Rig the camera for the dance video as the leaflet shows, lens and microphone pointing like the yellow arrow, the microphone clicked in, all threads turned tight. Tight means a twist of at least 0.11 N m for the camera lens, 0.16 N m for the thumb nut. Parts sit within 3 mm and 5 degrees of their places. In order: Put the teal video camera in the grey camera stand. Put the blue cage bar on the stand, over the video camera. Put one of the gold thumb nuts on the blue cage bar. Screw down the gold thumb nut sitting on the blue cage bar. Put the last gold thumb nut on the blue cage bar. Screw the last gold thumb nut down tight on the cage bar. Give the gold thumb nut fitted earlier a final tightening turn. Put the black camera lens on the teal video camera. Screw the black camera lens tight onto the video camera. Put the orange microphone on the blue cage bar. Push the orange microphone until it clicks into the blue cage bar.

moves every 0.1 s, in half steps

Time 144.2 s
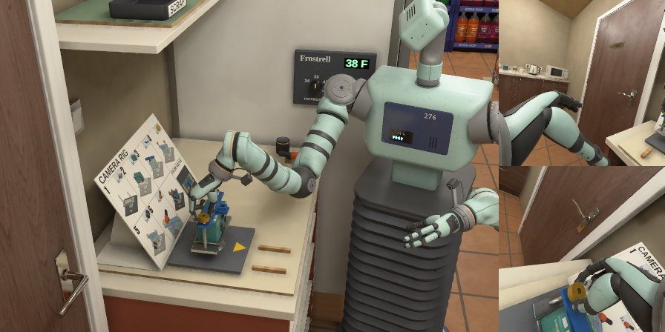C528 R468697547500600500405500468012t505522605i519556605m505538559e533699593 L591692519413545519533525591081t513510603i518411604m503411605e696718554

Ri495493498
Rt505500500i496500500
Rt503498500i498503500
Rt502496500i499505500
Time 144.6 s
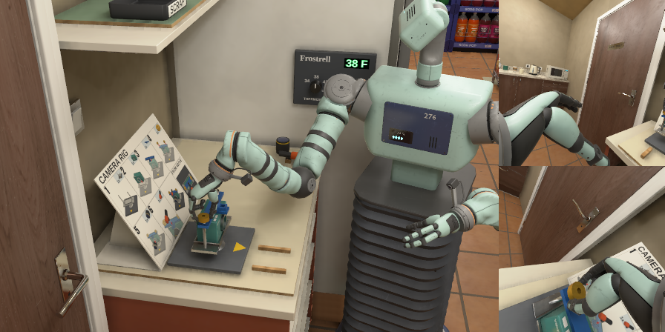C528 R468697547500600500405500468016t511520605i513558605m505538559e533699593 L591692519413545519533525591081t513510603i518411604m503411605e696718554

Rt499497500i502503500
Rt492499500i508501500
Rt486503500i513496500
Rt485507500i514493500
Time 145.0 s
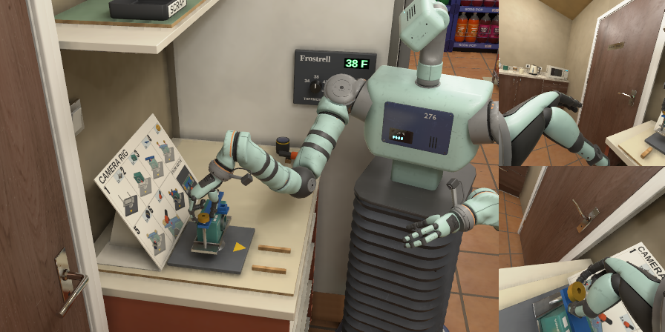C528 R468697547500600500405500468019t505517605i520561606m505538559e533699593 L591692519413545519533525591081t513510603i518411604m503411605e696718554

Rt490508499i509492499
Rt499509500i502492499
Rt505510499i496491498
Rt508510500i494491498
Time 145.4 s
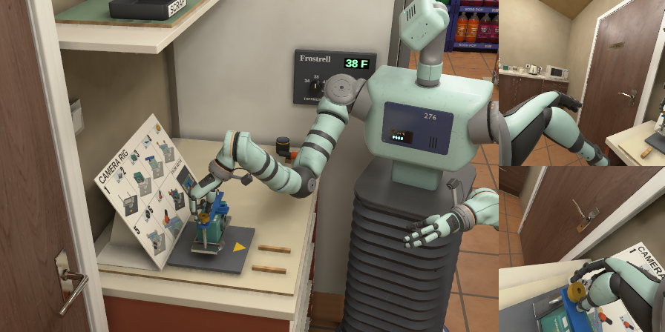C528 R468697547500600500405500468005t498527605i527552605m505538559e533699593 L591692519413545519533525591081t513510603i518411604m503411605e696718554

Rt507505500i495494499
Rt507504500i495495499
Rt508503499i495495498
Rt509503499i494495498
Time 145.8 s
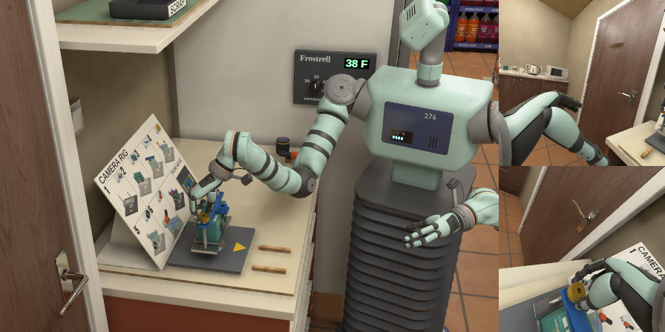C528 R468697547500600500405500468006t500526605i525553605m505538559e533699593 L591692519413545519533525591081t513510603i518411604m503411605e696718554

Rt510504499i493495498
Rt511505499i493495498
Rt511506499i493494498
Rt510507498i494493498
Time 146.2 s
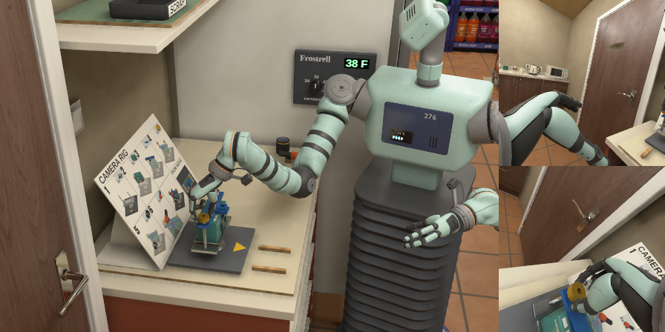C528 R468697547500600500405500468013t507522605i517556606m505538559e533699593 L591692519413545519533525591081t513510603i518411604m503411605e696718554

R502498502
Rt503499499i497501499
Rt502496500i499504500
Rt500496500i501504500
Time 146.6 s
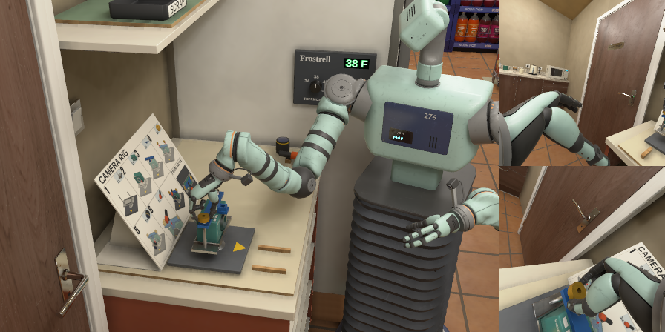C528 R468697547500600500405500468016t511519605i512559605m505538559e533699593 L591692519413545519533525591081t513510603i518411604m503411605e696718554

Rt495498500i506502500
Rt488501500i511498500
Rt485506500i514494500
Rt488508500i511493500
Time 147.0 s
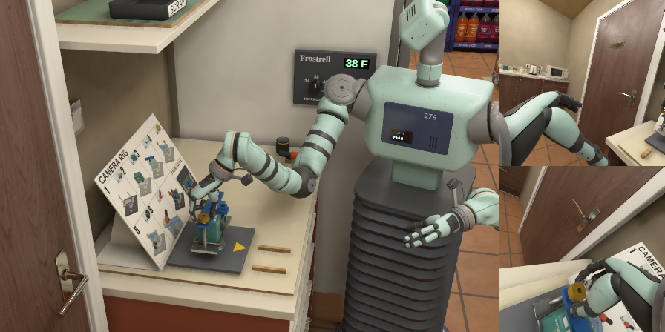C528 R468697547500600500405500468017t502518605i523559606m505538559e533699593 L591692519413545519533525591081t513510603i518411604m503411605e696718554

Rt495509499i505492499
Rt503510500i498491499
Rt507510500i495491498
Rt508506500
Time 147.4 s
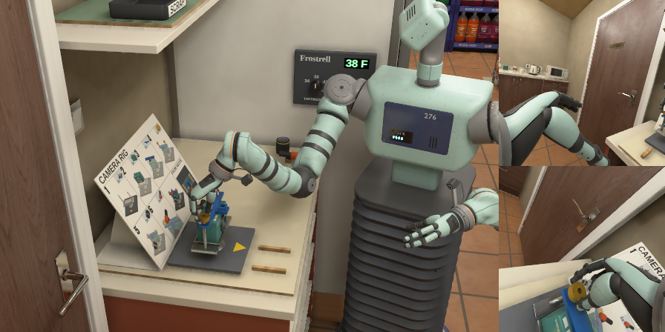C528 R468697547500600500405500468005t498527605i527551605m505538559e533699593 L591692519413545519533525591081t513510603i518411604m503411605e696718554

Ri495494498
Rt508504500i495495498
Rt509503499i494495498
Rt510503499i493496498
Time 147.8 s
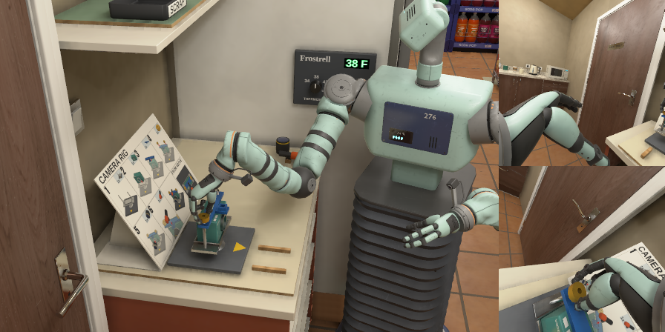C528 R468697547500600500405500468007t500526605i524553605m505538559e533699593 L591692519413545519533525591081t513510603i518411604m503411605e696718554

Rt511504499i493495498
Rt511505499i493495498
Rt510507498i493493498
Rt509508498
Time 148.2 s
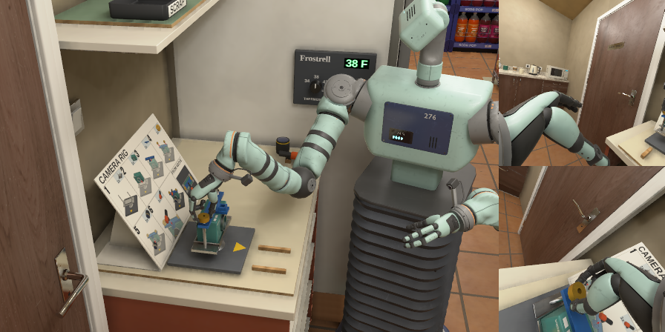C528 R468697547500600500405500468013t507521605i516557606m505538559e533699593 L591692519413545519533525591081t513510603i518411604m503411605e696718554

Rt505499500i496500500
Rt503497500i499503500
Rt501496500i500504500
Rt497497499i503503499
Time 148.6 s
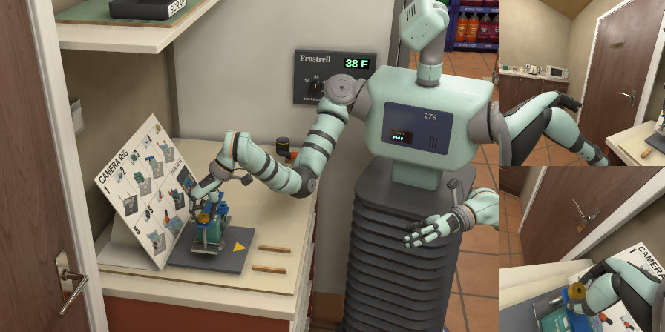C528 R468697547500600500405500468018t512518605i513560606m505538559e533699593 L591692519413545519533525591081t513510603i518411604m503411605e696718554

Rt491500500i509500500
Rt486504500i514496500
Rt486507500i514493500
Rt492508499i508492499
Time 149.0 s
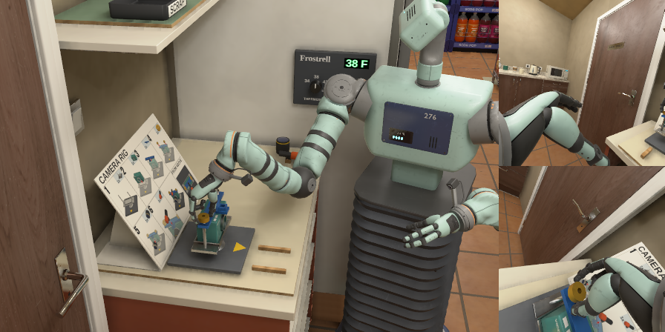C528 R468697547500600500405500468015t499520605i526558606m505538559e533699593 L591692519413545519533525591081t513510603i518411604m503411605e696718554

Rt499509500i500491499
Rt506510499i495490498
Rt507509500i494491498
Rt507505500i495494499
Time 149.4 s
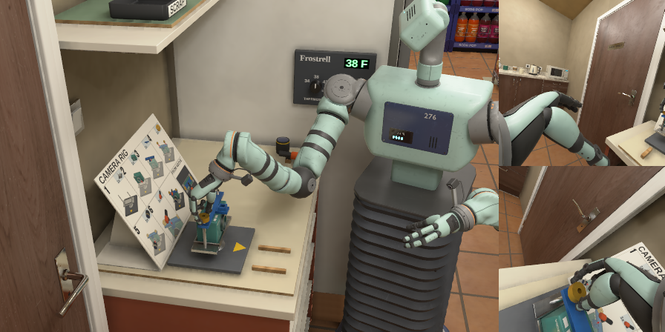C528 R468697547500600500405500468005t498527605i527551605m505538559e533699593 L591692519413545519533525591081t513510603i518411604m503411605e696718554

Rt508504500i495495498
Ri494495498
Rt509504499i493495498
Rt510504499i493495498
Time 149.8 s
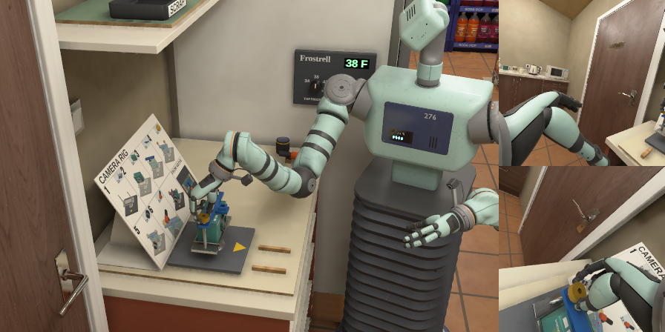C528 R468697547500600500405500468008t501525605i523554605m505538559e533699593 L591692519413545519533525591081t513510603i518411604m503411605e696718554

Rt511505499i493495498
Rt511506498i494494497
Rt510507498i495493498
Rt508508498
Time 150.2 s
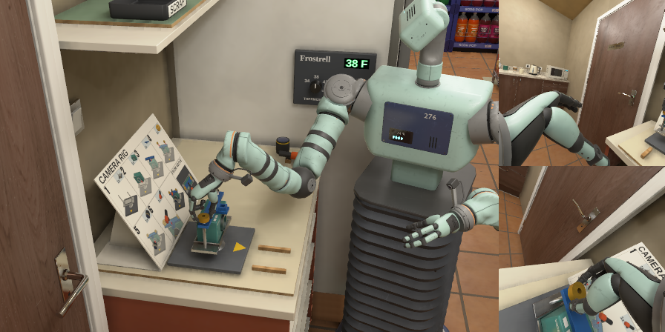C528 R468697547500600500405500468014t509521605i515557605m505538559e533699593 L591692519413545519533525591081t513510603i518411604m503411605e696718554

Rt503498500i497502500
Rt502495500i499504500
Rt499496500i501504500
Rt493498500i506501500
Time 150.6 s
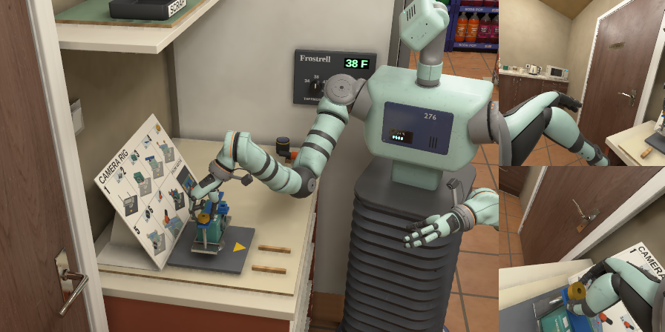C528 R468697547500600500405500468019t512517605i513561605m505538559e533699593 L591692519413545519533525591081t513510603i518411604m503411605e696718554

Rt487503500i512497500
Rt485507500i515493500
Rt489508499i510492499
Rt497509500i503492499
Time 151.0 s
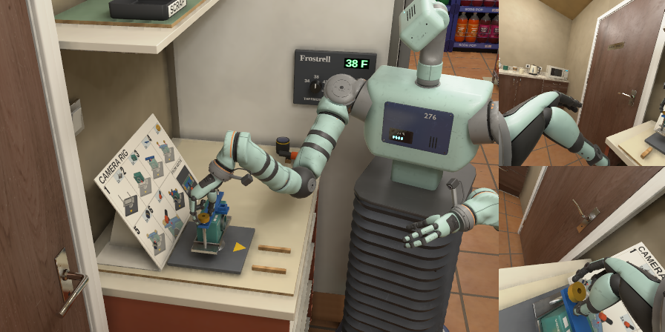C528 R468697547500600500405500468012t497522605i528556606m505538559e533699593 L591692519413545519533525591081t513510603i518411604m503411605e696718554

Rt504510500i497491499
Rt507510500i494491498
Rt508506500i495493498
Rt507504500i495494498
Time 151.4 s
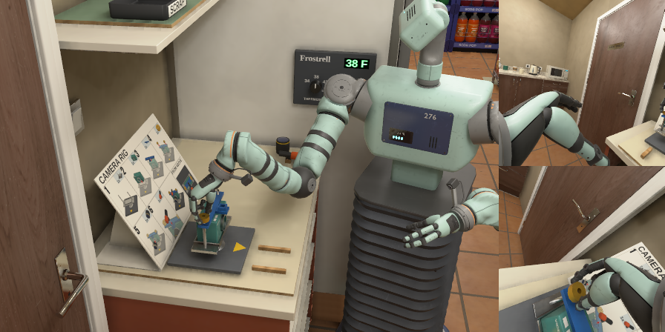C528 R468697547500600500405500468005t498527605i526552605m505538559e533699593 L591692519413545519533525591081t513510603i518411604m503411605e696718554

Rt508504500i495495498
Rt509504499i494495498
Rt510504499i493496498
Rt511504499i493495498
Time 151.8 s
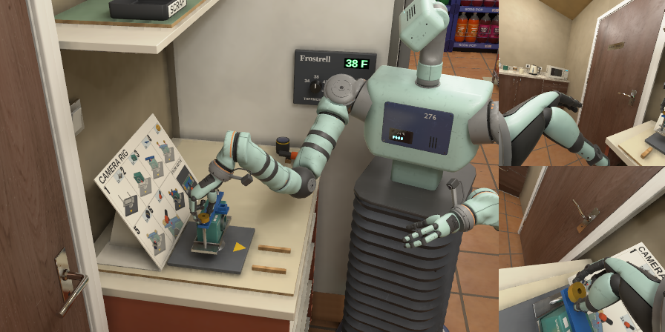C528 R468697547500600500405500468009t501524605i522554606m505538559e533699593 L591692519413545519533525591081t513510603i518411604m503411605e696718554

Rt511505499i493494498
Rt510507498i494493498
Rt509508498
Rt505499499i497501499
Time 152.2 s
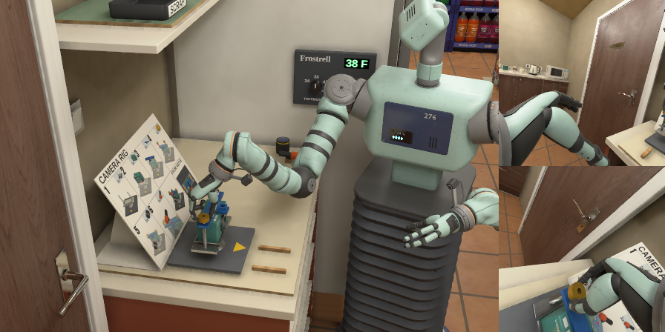C528 R468697547500600500405500468014t510521605i514557606m505538559e533699593 L591692519413545519533525591081t513510603i518411604m503411605e696718554

Rt503496500i499504500
Rt501496500i500504500
Rt496497500i504502500
R500498502t489501500i510499500
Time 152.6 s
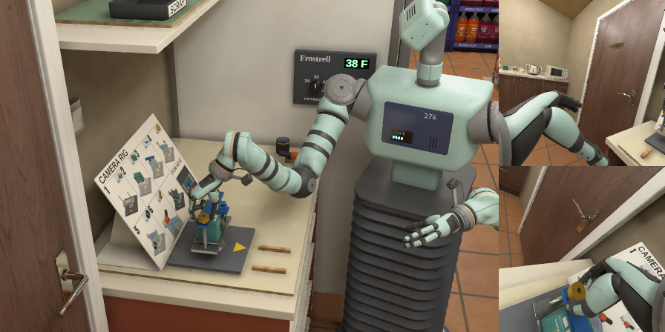C528 R468697547500600500405500468019t512517605i514561605m505538559e533699593 L591692519413545519533525591081t513510603i518411604m503411605e696718554

Rt485505500i514495500
Rt486508500i513493500
Rt493509499i506492499
Rt501510500i499491499
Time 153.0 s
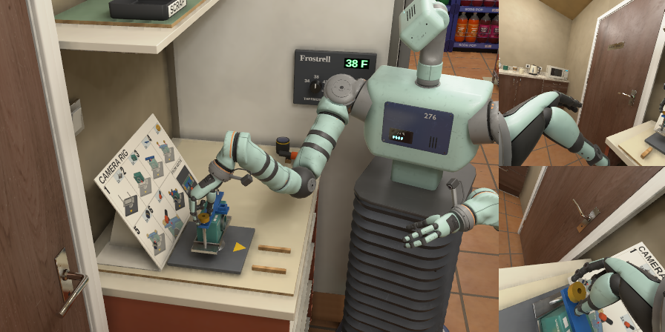C528 R468697547500600500405500468011t496523605i528555605m505538559e533699593 L591692519413545519533525591081t513510603i518411604m503411605e696718554

Rt507510500i495490498
Rt509506500i495493498
Ri495494498
Rt508504500i495495498
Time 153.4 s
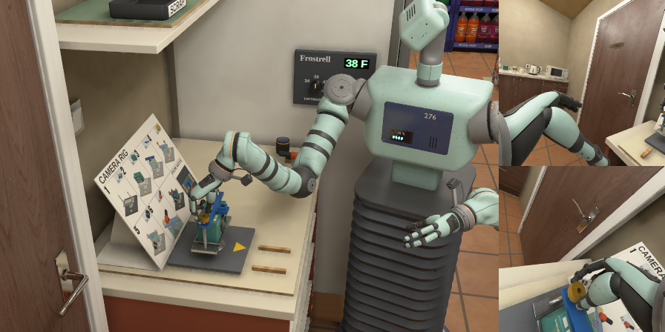C528 R468697547500600500405500468005t499527605i526552605m505538559e533699593 L591692519413545519533525591081t513510603i518411604m503411605e696718554

Rt508504499i494495498
Rt509504499i493496498
Rt511504499i493496498
Rt511505499i493495498
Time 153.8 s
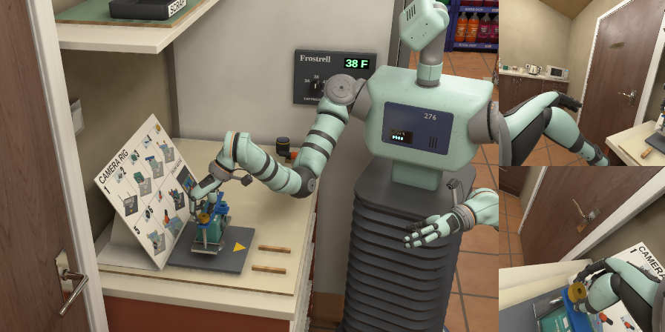C528 R468697547500600500405500468010t502523605i521555605m505538559e533699593 L591692519413545519533525591081t513510603i518411604m503411605e696718554

Rt511506498i494494498
Rt510508498i495493498
Rt505500500i496500500
Rt503498500i498503500
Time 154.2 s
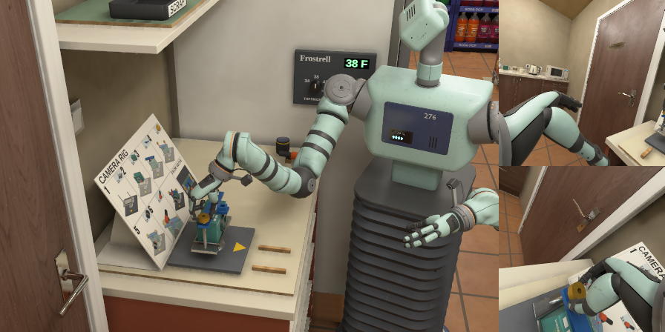C528 R468697547500600500405500468014t511520605i513557605m505538559e533699593 L591692519413545519533525591081t513510603i518411604m503411605e696718554

Rt502496500i499505500
Rt498497500i502503500
Rt492499500i508501500
Rt486503500i513496500
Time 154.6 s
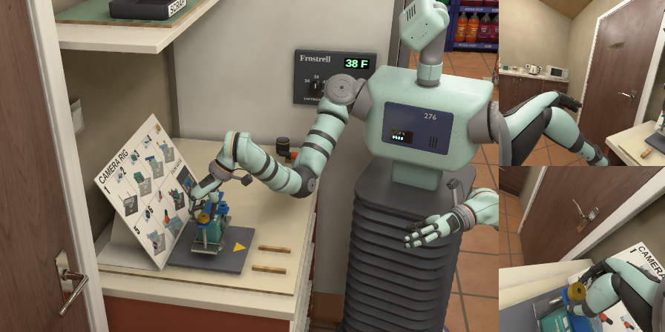C528 R468697547500600500405500468020t510517605i515561606m505538559e533699593 L591692519413545519533525591081t513510603i518411604m503411605e696718554

Rt485507499i514493499
Rt491508499i509492499
Rt499509500i502492499
Rt505510500i496491499
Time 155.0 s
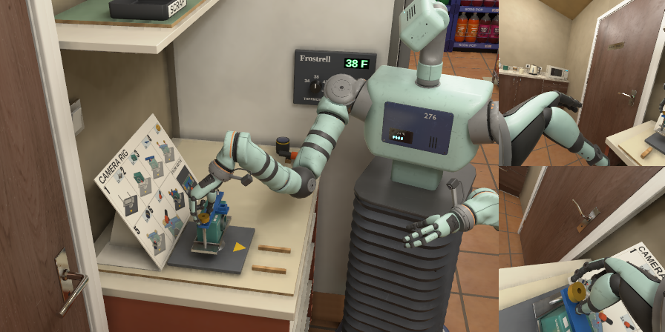C528 R468697547500600500405500468009t496524604i528553605m505538559e533699593 L591692519413545519533525591081t513510603i518411604m503411605e696718554

Rt507510500i494491499
Rt507505500i495494499
Rt507504500i495495498
Rt508504500i495495498
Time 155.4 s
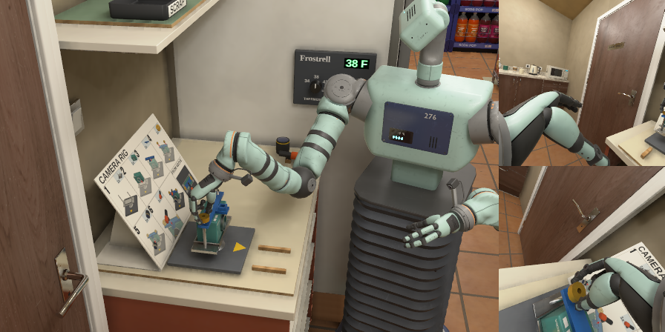C528 R468697547500600500405500468005t499526605i525552605m505538559e533699593 L591692519413545519533525591081t513510603i518411604m503411605e696718554

Rt509504499i494496498
Rt510504499i493496498
Rt511505499i493495498
Rt511506498i493494498
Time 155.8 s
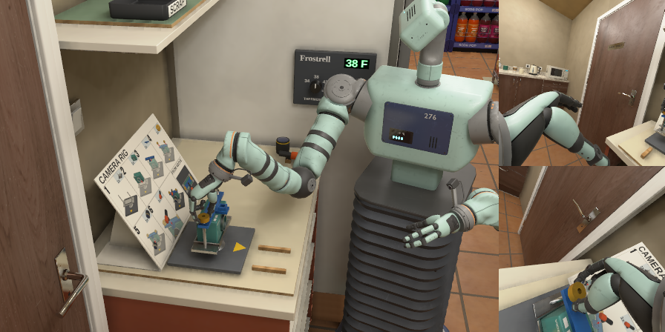C528 R468697547500600500405500468011t504522605i519556605m505538559e533699593 L591692519413545519533525591081t513510603i518411604m503411605e696718554

Rt510507498i494493498
hold
Rt504499500i498502500
Rt502496500i499505500
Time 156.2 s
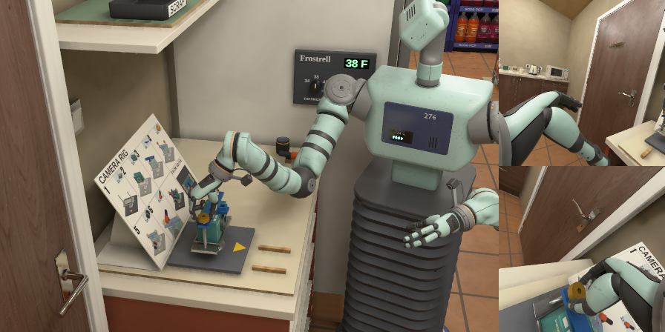C528 R468697547500600500405500468015t511520605i513557605m505538559e533699593 L591692519413545519533525591081t513510603i518411604m503411605e696718554

Rt500496500i501505500
Rt494498500i505502500
Rt488502500i511498500
Rt485506500i514494500
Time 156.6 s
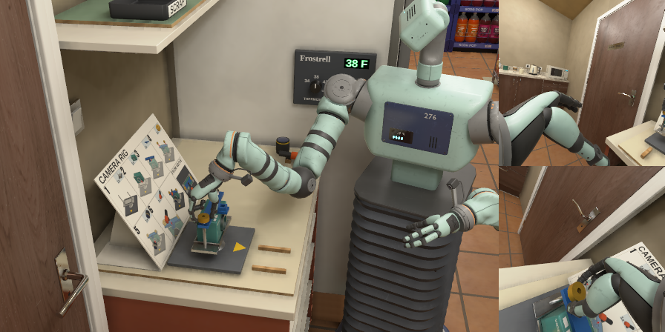C528 R468697547500600500405500468020t507517605i517561606m505538559e533699593 L591692519413545519533525591081t513510603i518411604m503411605e696718554

Rt488508499i511492499
Rt495509499i505492499
Rt503510500i498491499
Rt507510500i495491499
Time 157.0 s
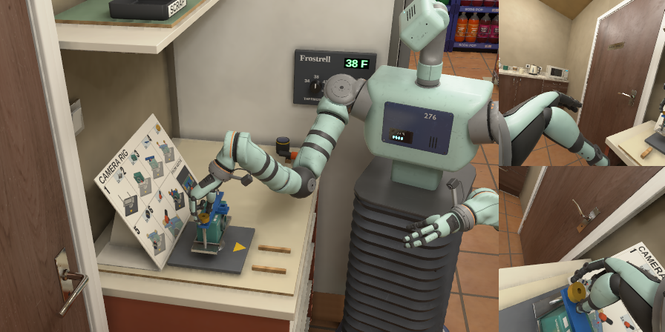C528 R468697547500600500405500468006t497526604i527552605m505538559e533699593 L591692519413545519533525591081t513510603i518411604m503411605e696718554

Rt508506501
Rt508505500i496494498
Rt508504500i495495498
Rt509504499i494495498
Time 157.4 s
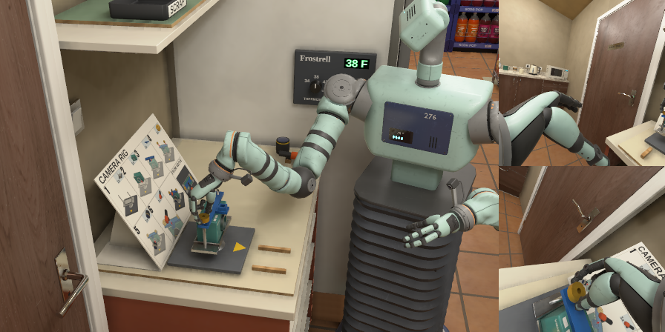C528 R468697547500600500405500468006t499527605i525552605m505538559e533699593 L591692519413545519533525591081t513510603i518411604m503411605e696718554

Rt510503499i493496498
Rt511504499i493495498
Rt511505498i493495497
Rt511507498i494494498
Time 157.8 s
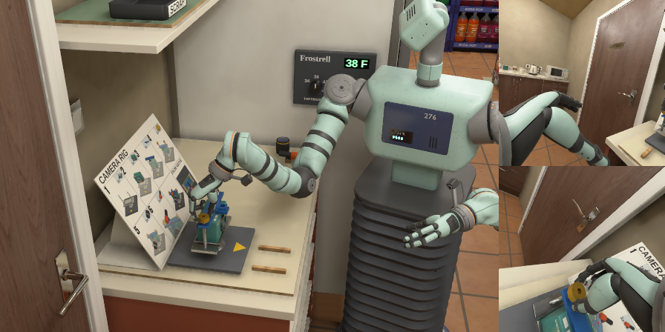C528 R468697547500600500405500468012t505522605i518556606m505538559e533699593 L591692519413545519533525591081t513510603i518411604m503411605e696718554

Ri495493498
Rt505500500i496501500
Rt503497500i498503500
Rt502496500i500504500
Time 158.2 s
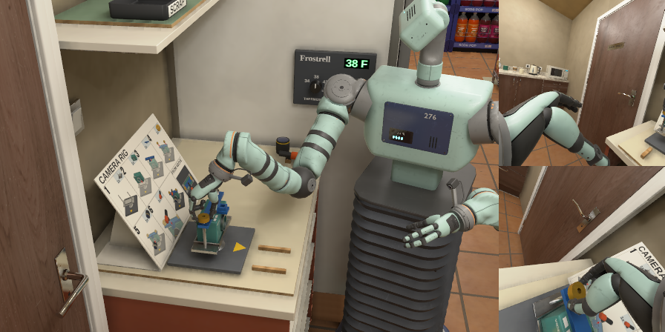C528 R468697547500600500405500468016t511520605i512559605m505538559e533699593 L591692519413545519533525591081t513510603i518411604m503411605e696718554

Rt497497500i503503500
Rt491500500i509500500
Rt486504500i514496500
Rt486507499i514493499
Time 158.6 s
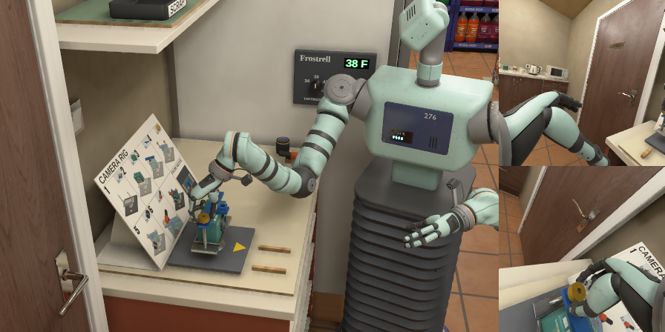C528 R468697547500600500405500468018t504518605i521560606m505538559e533699593 L591692519413545519533525591081t513510603i518411604m503411605e696718554

Rt492508499i508492499
Rt499509500i500491499
Rt506510500i495490499
Rt507509500i494491499
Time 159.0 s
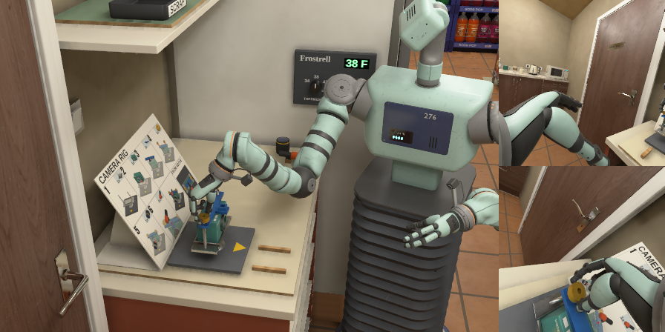C528 R468697547500600500405500468005t498527605i527551605m505538559e533699593 L591692519413545519533525591081t513510603i518411604m503411605e696718554

Rt507505500i495494499
Rt507504500i495495498
Rt508504500i494495498
Rt510504499i494496497
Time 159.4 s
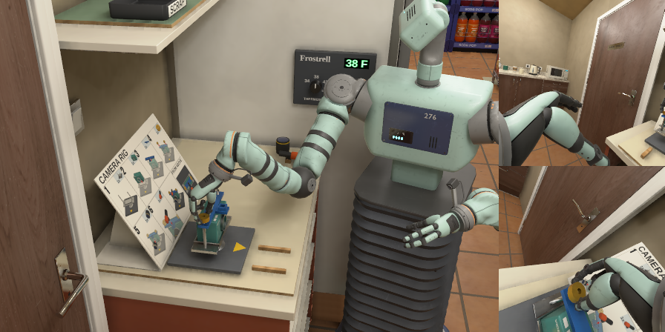C528 R468697547500600500405500468006t499526605i524552606m505538559e533699593 L591692519413545519533525591081t513510603i518411604m503411605e696718554

Rt511504499i493496498
Rt511505498i493495497
Rt511506498i493494498
Rt510507498i495493498
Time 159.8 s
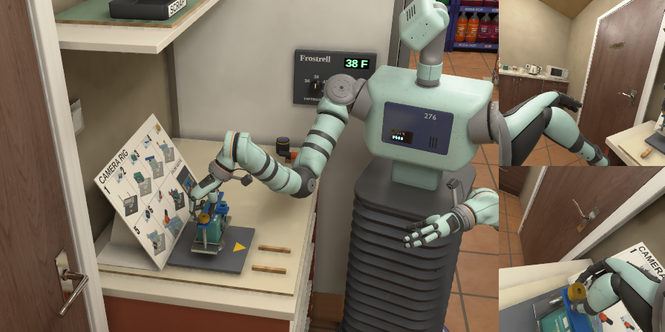C528 R468697547500600500405500468013t507521605i517557605m505538559e533699593 L591692519413545519533525591081t513510603i518411604m503411605e696718554

hold
Rt503498500i498502500
Rt502496500i499505500
Rt499496500i501504500
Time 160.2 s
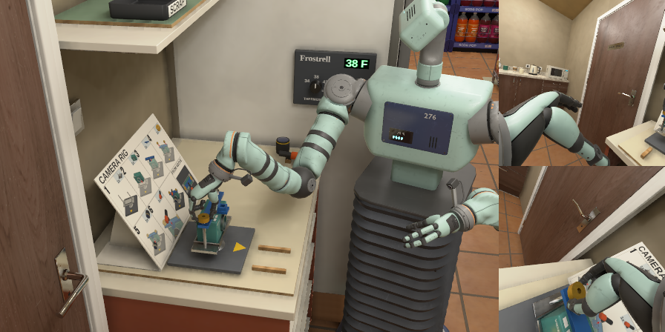C528 R468697547500600500405500468017t512519605i513559605m505538559e533699593 L591692519413545519533525591081t513510603i518411604m503411605e696718554

Rt493498500i506502500
Rt487502500i512497500
Rt485507500i514493500
Rt489509500i510492500
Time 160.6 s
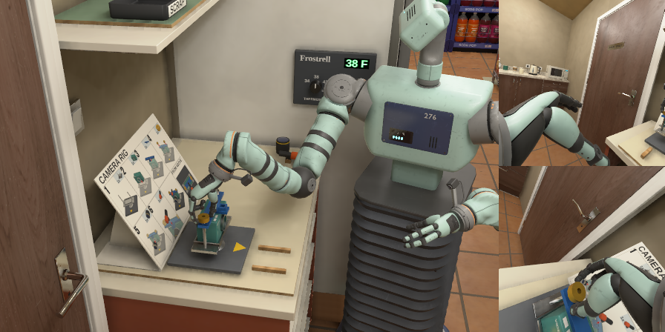C528 R468697547500600500405500468017t501518605i524559605m505538559e533699593 L591692519413545519533525591081t513510603i518411604m503411605e696718554

Rt497509499i504492499
Rt504510500i497491499
Rt507510500i494491498
Rt508505500
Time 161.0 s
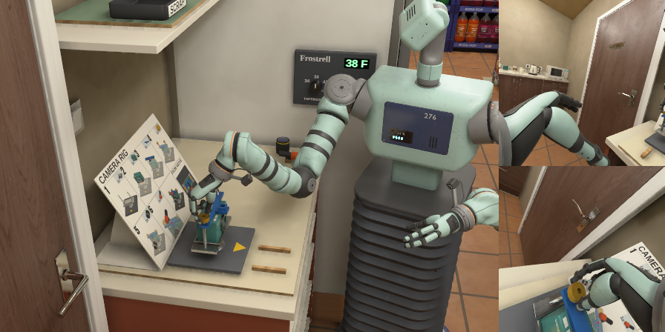C528 R468697547500600500405500468005t498527605i527551605m505538559e533699593 L591692519413545519533525591081t513510603i518411604m503411605e696718554

Ri495494498
Rt508504500i495495498
Rt509504499i494495498
Rt510504499i493496498
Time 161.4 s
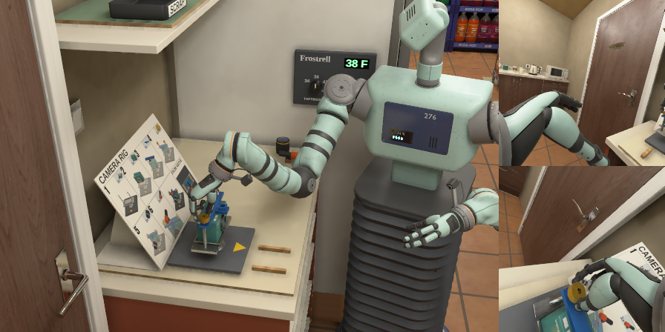C528 R468697547500600500405500468007t500525605i523553606m505538559e533699593 L591692519413545519533525591081t513510603i518411604m503411605e696718554

Rt511504499i493495498
Rt511506498i493494497
Rt510507498i494493498
Rt509508498
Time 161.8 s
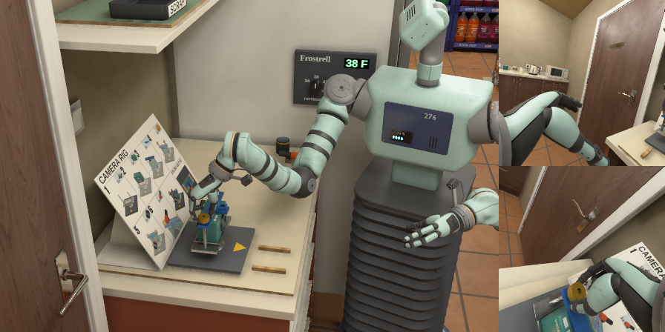C528 R468697547500600500405500468014t508521605i515557605m505538559e533699593 L591692519413545519533525591081t513510603i518411604m503411605e696718554

Rt504499500i497501500
Rt503497500i499504500
Rt501496500i500504500
R502498502t497498500i505503500
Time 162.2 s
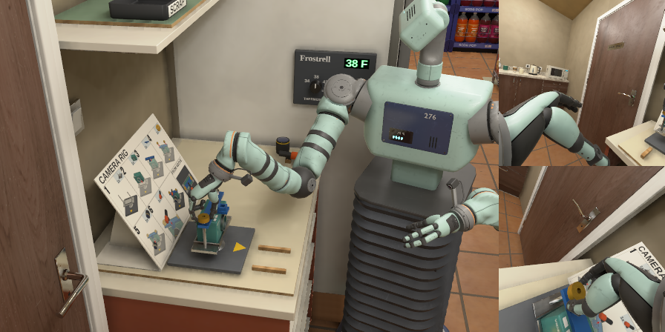C528 R468697547500600500405500468018t512518605i512560605m505538559e533699593 L591692519413545519533525591081t513510603i518411604m503411605e696718554

Rt490501500i510499500
Rt485505500i514495500
Rt486508499i512493499
Rt493509499i506492499
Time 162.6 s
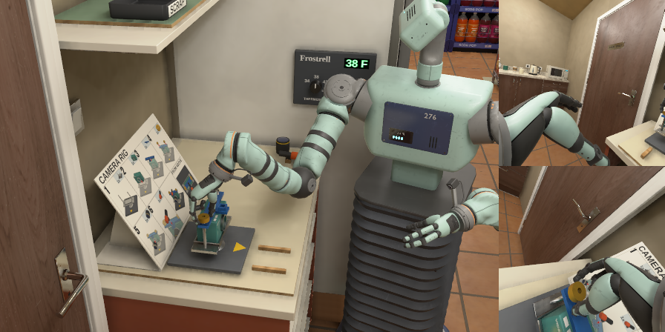C528 R468697547500600500405500468015t498520605i526557606m505538559e533699593 L591692519413545519533525591081t513510603i518411604m503411605e696718554

Rt502510500i500491499
Rt507510500i495490499
Rt509506501
Ri495494498
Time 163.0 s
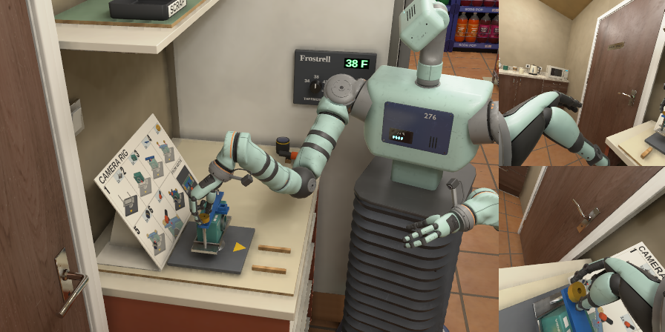C528 R468697547500600500405500468005t498527605i527552606m505538559e533699593 L591692519413545519533525591081t513510603i518411604m503411605e696718554

Rt508504500i495494498
Ri494495497
Rt510504499i493495498
Rt511504498i493495497
